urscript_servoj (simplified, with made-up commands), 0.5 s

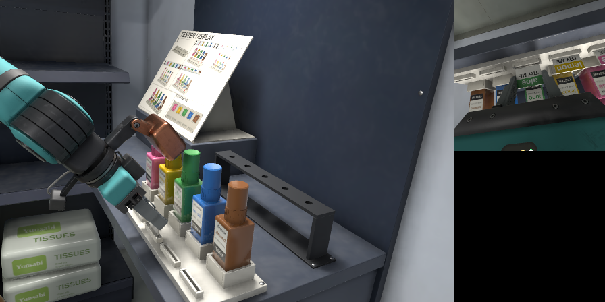R joints 23 -8 125 47 41 -77, 633 -127 854, 62 26 -74, -38 92 0, 49. Camera 650 -708 1165, 17 94 -31, 99 -15 9
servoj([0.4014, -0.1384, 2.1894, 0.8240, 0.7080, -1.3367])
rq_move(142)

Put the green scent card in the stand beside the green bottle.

servoj([0.4015, -0.1283, 2.2038, 0.8453, 0.6915, -1.3650])
rq_move(165)
